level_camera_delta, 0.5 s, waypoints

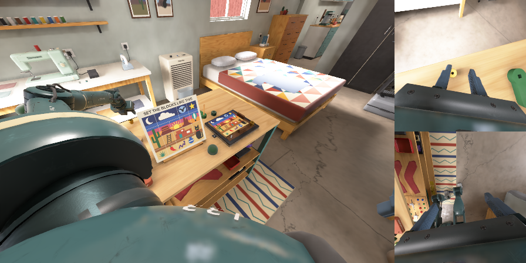R 375 253 33, 0 100 0, 77 0 -64, 110. L -422 492 681, -7 84 54, 99 -1 13, 40. Base. Head 40 44. Camera 573, 0 69 72, 100 0 0

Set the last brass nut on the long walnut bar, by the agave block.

R502501501500500500500 L502500501500500500500 B495502501
